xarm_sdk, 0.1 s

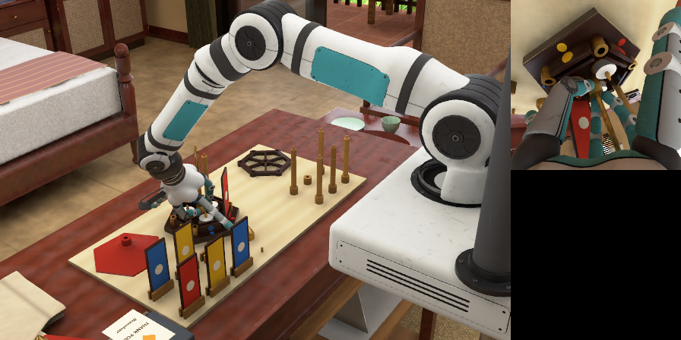R 690 -64 69, 8 -55 -83, 13 -82 55, 19, tips 0 -18 148, 111 -36 131, 10 14 147, -10 15 147, -109 -36 132. Base. Camera -240 844 875, 56 -68 -49, -78 -62 -4
arm.set_servo_cartesian([689.7, -64.4, 68.7, 146.5, 0.1, 8.7])
arm.set_gripper_position(103)
arm.move_thumb(0.0, -17.6, 147.6)
arm.move_index(110.6, -36.0, 131.3)
arm.move_middle(10.1, 14.1, 147.1)
arm.move_ring(-10.4, 14.5, 146.8)
arm.move_little(-109.4, -35.7, 132.3)
base.move(0.0, 0.0, 0.0)

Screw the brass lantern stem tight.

arm.set_servo_cartesian([689.7, -64.9, 68.8, 146.5, 0.1, 8.7])
arm.set_gripper_position(81)
arm.move_thumb(0.0, -18.5, 146.2)
arm.move_index(112.9, -36.7, 128.9)
arm.move_middle(9.9, 13.3, 146.9)
arm.move_ring(-7.1, 9.1, 146.9)
arm.move_little(-112.9, -36.9, 128.7)
base.move(0.0, -0.1, 0.0)
